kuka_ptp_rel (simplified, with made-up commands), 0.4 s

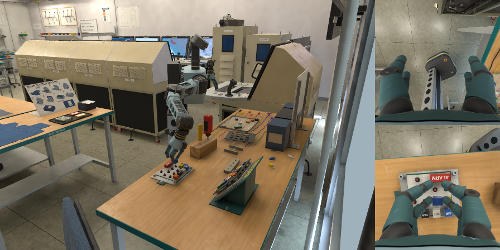R joints 87 132 -106 62 -92 93 55, -93 -701 86, -30 22 -93, 58 82 0, 13, tips 19 -15 131, 19 15 131, -19 17 131, -19 -17 131. L joints 99 133 -83 135 -84 105 -27, 200 470 197, 0 0 -100, 86 -50 0, 112, tips 19 66 131, 19 -66 131, -19 -66 131, -19 66 131. Torso joints 653. Base. Camera -9 -1898 703, 0 94 -35, 100 0 -1

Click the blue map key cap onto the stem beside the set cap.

R: PTP_REL {A1 -3.78, A2 3.07, A3 6.92, A4 19.57, A5 2.29, A6 3.61, A7 16.14}
R: SET_middle({middle_x 0.0, middle_y -1.0, middle_z -0.9})
R: SET_ring({ring_x 0.0, ring_y 2.2, ring_z 0.4})
